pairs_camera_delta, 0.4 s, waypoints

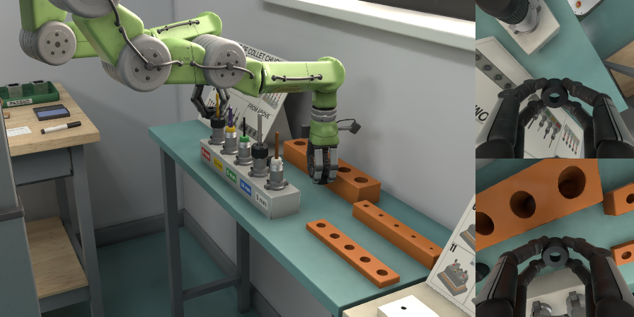R 207 42 1409, 1 92 39, 12 39 -91, 17, tips 20 -16 146, 18 18 146, -18 18 146, -18 -15 146. L -81 -142 1721, 2 92 40, -97 -7 22, 20, tips 19 17 146, 18 -18 146, -18 -17 146, -18 17 146. Base. Camera 655, -1 -92 -39

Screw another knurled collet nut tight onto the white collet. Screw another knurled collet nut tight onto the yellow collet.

R: position x=-10 y=-64 z=-32 rotation rx=-0.1 ry=-3.1 rz=-1.5 grip=-15 thumb thumb_x=-1 thumb_y=+24 thumb_z=-13 index index_x=+0 index_y=-34 index_z=-18 middle middle_x=+0 middle_y=-35 middle_z=-19 ring ring_x=+0 ring_y=+31 ring_z=-18 | L: position x=+19 y=-76 z=-57 rotation rx=-0.5 ry=-15.4 rz=-6.0 grip=-15 thumb thumb_x=-1 thumb_y=-24 thumb_z=-12 index index_x=+0 index_y=+34 index_z=-18 middle middle_x=+0 middle_y=+33 middle_z=-18 ring ring_x=+0 ring_y=-33 ring_z=-18 | base forward=+0 left=+0 turn_left=+0.0
